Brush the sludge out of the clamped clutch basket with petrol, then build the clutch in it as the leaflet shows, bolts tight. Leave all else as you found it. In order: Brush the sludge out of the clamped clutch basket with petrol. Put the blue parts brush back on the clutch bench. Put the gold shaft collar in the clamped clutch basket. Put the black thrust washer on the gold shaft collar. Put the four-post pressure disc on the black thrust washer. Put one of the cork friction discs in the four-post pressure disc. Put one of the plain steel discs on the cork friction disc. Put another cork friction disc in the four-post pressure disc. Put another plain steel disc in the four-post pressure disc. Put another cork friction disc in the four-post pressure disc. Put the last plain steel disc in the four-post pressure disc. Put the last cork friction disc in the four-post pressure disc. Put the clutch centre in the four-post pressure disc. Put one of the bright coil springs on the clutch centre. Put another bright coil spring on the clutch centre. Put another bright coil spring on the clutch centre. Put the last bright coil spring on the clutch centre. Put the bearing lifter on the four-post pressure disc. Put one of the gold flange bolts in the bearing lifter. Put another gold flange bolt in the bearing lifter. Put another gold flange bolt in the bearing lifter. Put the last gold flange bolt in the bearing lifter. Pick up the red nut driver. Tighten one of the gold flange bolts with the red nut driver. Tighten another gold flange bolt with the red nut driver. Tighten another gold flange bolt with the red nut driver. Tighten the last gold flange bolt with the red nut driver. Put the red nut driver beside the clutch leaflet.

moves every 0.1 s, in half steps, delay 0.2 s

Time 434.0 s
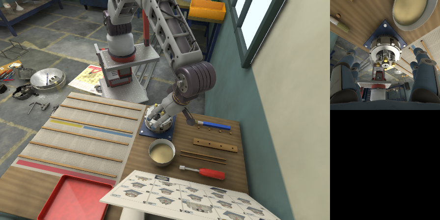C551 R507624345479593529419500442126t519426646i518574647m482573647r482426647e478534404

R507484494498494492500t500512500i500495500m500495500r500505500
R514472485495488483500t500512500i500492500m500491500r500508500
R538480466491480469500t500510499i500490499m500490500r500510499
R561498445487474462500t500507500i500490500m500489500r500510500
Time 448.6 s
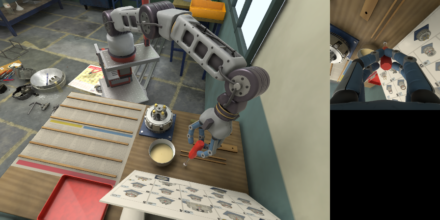C551 R533622312475596486549500413000t519492646i518505646m482524646r482478646e495561397

hold
hold
R490502495504500493500t500493501i500509501m500497500r500503500
R480502487509500483500m500493500r500507500
R470502482514500475500m500490500r500510500
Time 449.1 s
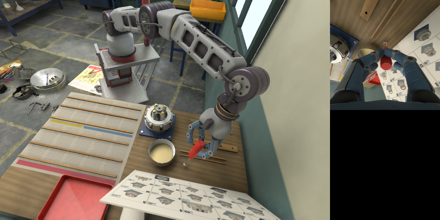C551 R533622312475596486549500413000t519492646i518505646m482529647r482474647e495561397

R467502480515500473500t500498500i500504500m500488500r500505500
R470500484514500475500m500494500r500505500
R480500487509500483500m500495500r500504500
R490500493505500490500m500496500
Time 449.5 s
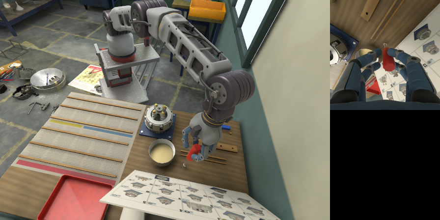C551 R528623309491599495549500413012t519486647i518514647m482521647r482482647e487558393

R495502497503500495500m500497500
hold
R500500500
hold
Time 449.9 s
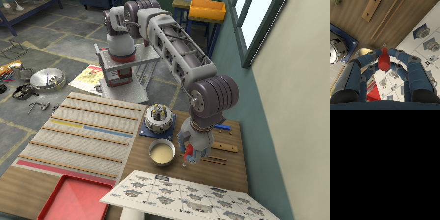C551 R525623307500600500549500413013t519486647i518514647m482515647r482485647e482559391

hold
hold
hold
hold
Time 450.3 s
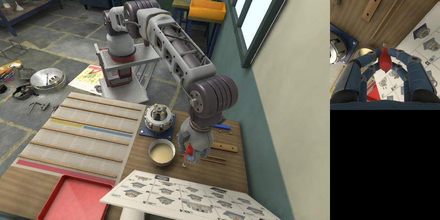C551 R525623307500600500549500413013t519486647i518514647m482515647r482485647e482559391

hold
Rt500503500i500497500m500497500r500503500
Rt500502499i500497499m500497499r500503499
Rt500512495i500483493m500483493r500517493
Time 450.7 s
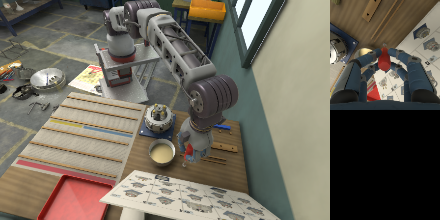C551 R525623307500600500549500413013t519486647i518514647m482515647r482485647e482559391

Rt500502500i500498500m500498500r500502500
Rt500503499i500495498m500495498r500506498
Rt500513494i500481490m500481490r500520490
R500496500t500523487i500468479m500468480r500533479
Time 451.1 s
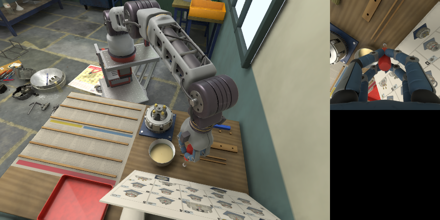C551 R525623307500600500549500413000t519492645i518508645m482507644r482492645e482559391

R500482500t500519489i500472483m500473483r500528482
R500472500t499515492i500477487m500477487r500524486
R500470500t499512494i500481490m500482490r500520489
R500476500t499510495i500484492m500485492r500517491
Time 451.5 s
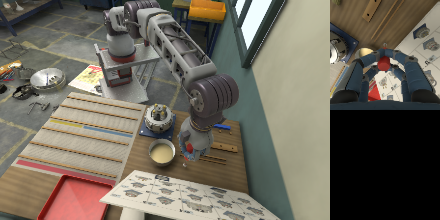C551 R525622307500600500549500413000t519495644i518505644m482504643r482494644e482559391

R500486500t499508496i500486493m500487494r500515493
Rt499507497i500488495m500489495r500513494
Rt499506498i500489496m500490496r500512495
Rt499505498i500491497m500492497r500510496
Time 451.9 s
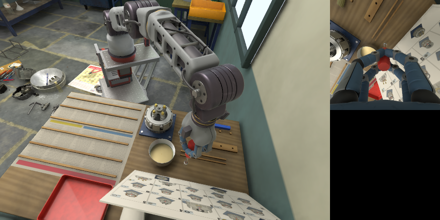C551 R525617307500600500549500413000t519495644i518506644m482505644r482494645e482559391

R501496502500494500500t499503499i500493498m500494498r500507497
R499490502500482500500t499502499i500496498m500496499r500505498
R496482507500468500500t499501500i500498499m500498500r500503499
R493476512500456500500t499500500i500499500m500499500r500502500
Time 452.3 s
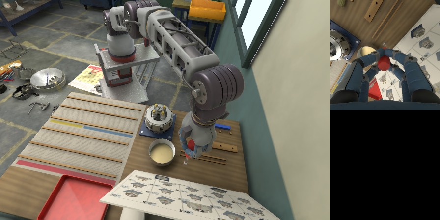C551 R525617307500600500551500414000t519494645i518506645m482505645r482493645e482559391

R491472519500448500500t499499500i500499500m500501500r500501499
R488470524500446500500t499499500i500500501r500501499
R485470527500446500500m500501500
R484470530500446500500i500501500r500501500
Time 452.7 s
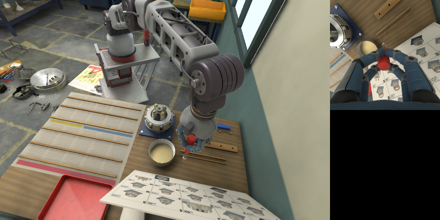C551 R524613309500600500571500429000t519493646i518507645m482506645r482492646e481552394

R484472530500446500500t499499500
R482472532501444502500m500501501
R480474533501444502500i500501500r500501500
R481472535500446500500
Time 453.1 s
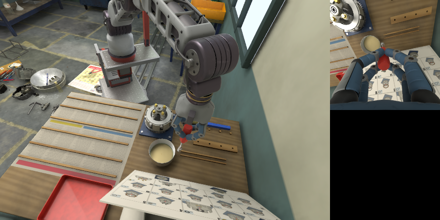C551 R521606316500600500595500468000t519492646i518507646m482507645r482491646e478539400

R483472534500446500500
R482474537500446500500t499501500i500499500
R482476537500446500500
R481476535500446500500
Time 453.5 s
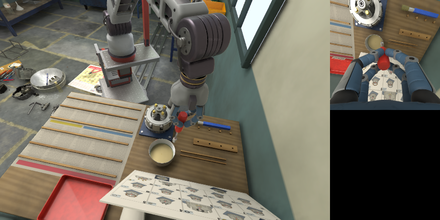C551 R517601323500600500600500504001t519491646i518508646m482508646r482491647e474529407

R481478535500444500500
R482476537500444500500t499499501i500501500
R482478537501446502500
R481480535501446502500t499501500i500499500
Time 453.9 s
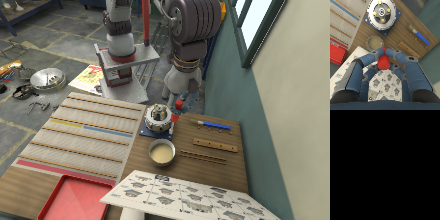C551 R513596331500600500590500544000t519492646i518508646m482508646r482491647e470520414

R481482535500446500500t499500500i500499500
R483482534500446500500i500499500
R482484532500446500500t499501500
R484486532500444500500
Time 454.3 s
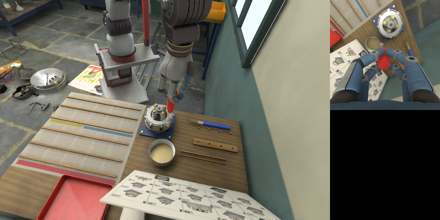C551 R509592338500600500565500576002t519491647i518509646m482508646r482491647e466513422

R484488530500444500500
R485492527501446502500
R486496525501446502500
R490502522500446500500
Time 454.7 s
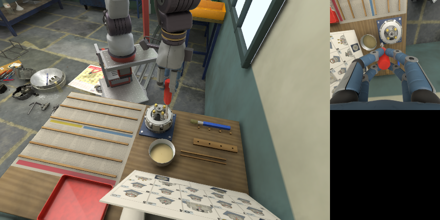C551 R505589346500600500528500596001t519491647i518508646m482508646r482491647e463508428

R492506515500452500500
R494512508500466500500
R499514502500478500500
hold
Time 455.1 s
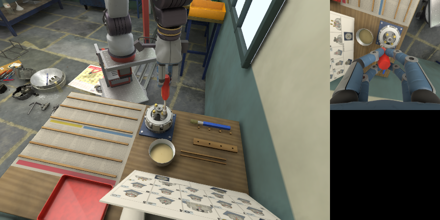C551 R502589351500600500484500599001t519491647i518508646m482508646r482492646e461505432

R501502502500496500500
hold
hold
hold
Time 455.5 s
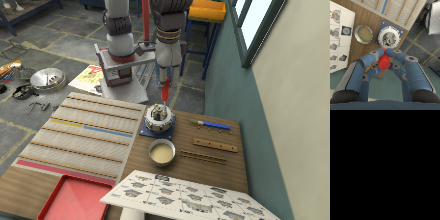C551 R502591352500600500474500597001t519491647i518508646m482508646r482492646e461505432

hold
hold
R498500501502500501500
R498500501507500504500
R498500499510500505500
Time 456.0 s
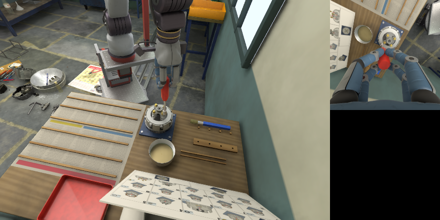C551 R502591352500600500474500597001t519491647i518508646m482508646r482492646e461505433

R498500499509500504500
R498500501505500503500
hold
hold
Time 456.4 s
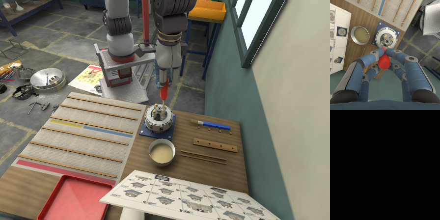C551 R502591352497600507474493596001t519491647i518508646m482508646r482492646e462507429

hold
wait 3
R500500500502502499500
R500504500504504501500
R499504498502512501500
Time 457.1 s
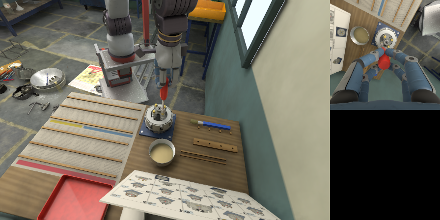C551 R502591352496600507474492596001t519491647i518508646m482508646r482492646e462507429

R499504498500528500500
R500502500500564500500
R502502499502598499500
R501500498500616500500
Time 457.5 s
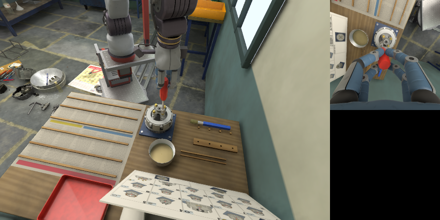C551 R502592352497600509491491599002t519491647i518508646m482508646r482492646e463508428

R499500498500620500500
R502500499500620500500
R501500498502618499500
R499500498502618499500
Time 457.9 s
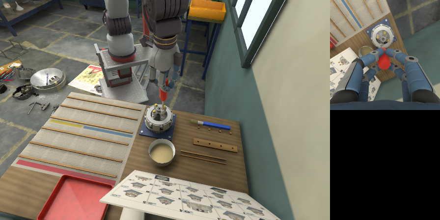C551 R502592352505600508569491572002t519491647i518508646m482508646r482492646e461507429

R497500497500620500500
R499500498500620500500
R499502498502618499500
R498500499502616499500
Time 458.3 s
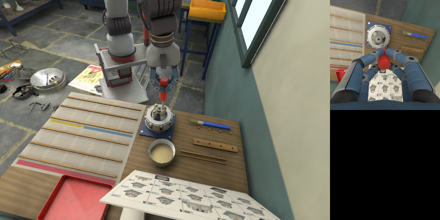C551 R502592351509600502600491503002t519491647i518508646m482508646r482492646e459505432

R498500499500614500500
R498500501500614500500
R498502501500614500500
R498502501500614500500
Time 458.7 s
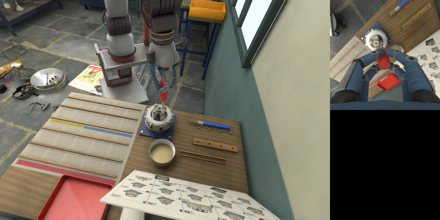C551 R502593350507600494558491419001t519491647i518508646m482508646r482492647e458504435

R498502501502614499500
R498502501502616499500
R501502502504618501500
R499502502506618498500
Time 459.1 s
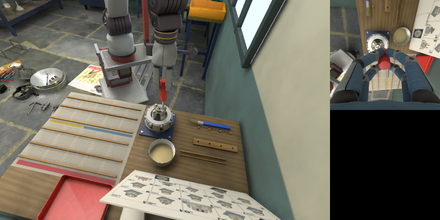C551 R501593350501600491488491401001t519491647i518509647m482508646r482492646e459503436

R498502501505620496500
R499502502503620497500
R499502504503618497500
R499502502503618495500
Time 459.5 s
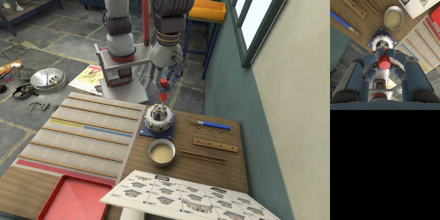C551 R501593351496600496416494446001t519491647i518509647m482508646r482492646e461505433

R501504502500620494500
R503504503500620494500
R501502504499618496500
R501502502499584498500
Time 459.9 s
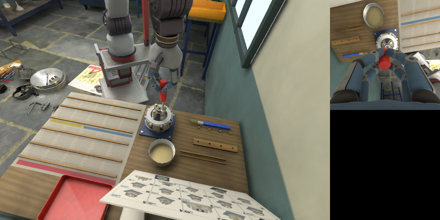C551 R501594352498600500409498542001t519491647i518509646m482508646r482492646e461506432

R501500502499536498500
R500500500
hold
hold
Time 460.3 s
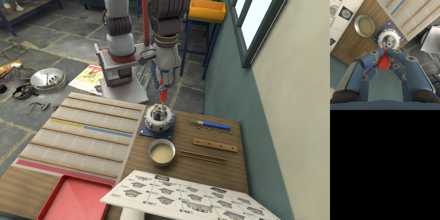C551 R501594352500600500440500580001t519491647i518509647m482508646r482492646e460505433

R500488500
R500474500
R500474500
hold
hold
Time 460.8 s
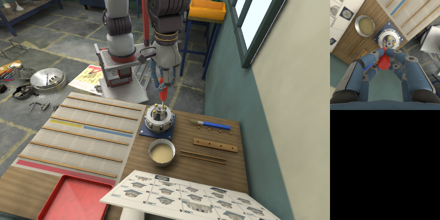C551 R501591352500600500440500580001t519491647i518509647m482508646r482492646e460505433

R500498500500490500500
R500498500500472500500
R500500500500434500500
R500500500500400500500
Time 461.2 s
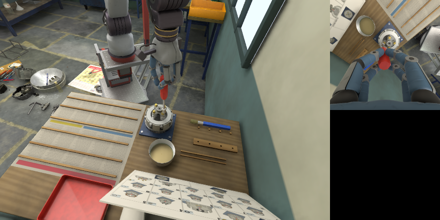C551 R501590352500600500437500578002t519491647i518509647m482508646r482492646e460505433

R500500500500386500500
R500500500500382500500
R500500500498380501500
R500498500498380501500
